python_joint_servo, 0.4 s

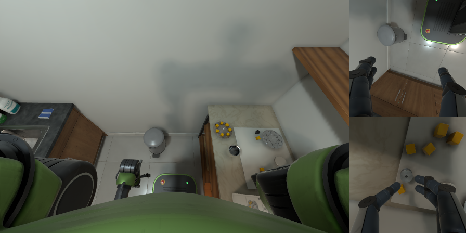R joints 77 21 63 -38 -80 -93, 136 -736 906, 3 2 -100, 93 37 3, 29, tips 0 -24 145, 12 23 147, -12 23 146. L joints -3 -44 125 0 -105 9, 172 230 923, 28 9 -96, -96 -6 -28, 126, tips 0 75 145, 12 -74 147, -12 -74 147. Torso joints 802. Base. Camera 96 -2 1791, 50 1 -87, 3 -100 0
right.servo_j([1.341, 0.362, 1.101, -0.670, -1.399, -1.618])
right.gripper.move(0.029)
right.move_thumb(0.000, -0.024, 0.145)
right.move_index(0.012, 0.023, 0.147)
right.move_middle(-0.012, 0.023, 0.146)
left.servo_j([-0.050, -0.768, 2.178, -0.007, -1.826, 0.151])
left.gripper.move(0.126)
left.move_thumb(0.000, 0.075, 0.145)
left.move_index(0.012, -0.074, 0.147)
left.move_middle(-0.012, -0.074, 0.147)
torso.move(0.802)
base.move(0.000, 0.000, 0.000)

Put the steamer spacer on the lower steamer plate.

right.servo_j([1.341, 0.373, 1.061, -0.681, -1.379, -1.588])
right.move_thumb(0.000, -0.023, 0.145)
right.move_index(0.012, 0.022, 0.146)
left.servo_j([-0.050, -0.768, 2.178, -0.008, -1.826, 0.152])
